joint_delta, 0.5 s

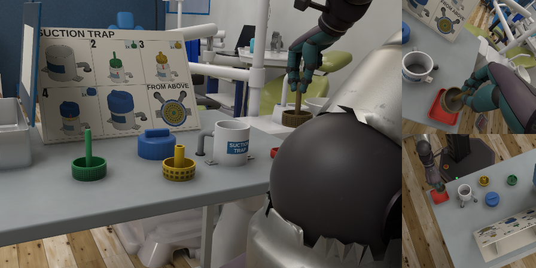R joints 107 45 70 83 -31 46 -19, 376 -473 177, 0 0 -100, 92 -38 0, 4, tips 15 37 124, 24 56 126, 6 56 125, -10 41 59, -21 40 54. Torso joints 625. Camera -52 284 312, 66 -70 -29, -72 -70 5

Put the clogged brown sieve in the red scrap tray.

R499533463528481444488496t501507498i499496499m501498499r500500500l500500500
